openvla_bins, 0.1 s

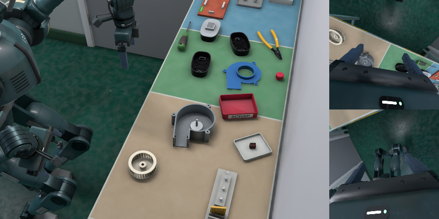R -333 130 1091, 11 25 96, -25 94 -22, 110. L -122 -191 1250, 2 65 76, 13 -75 65, 110. Base. Camera 1062, -2 -65 -76

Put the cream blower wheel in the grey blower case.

130 125 133 126 124 124 255 128 128 128 128 128 128 255 128 128 128
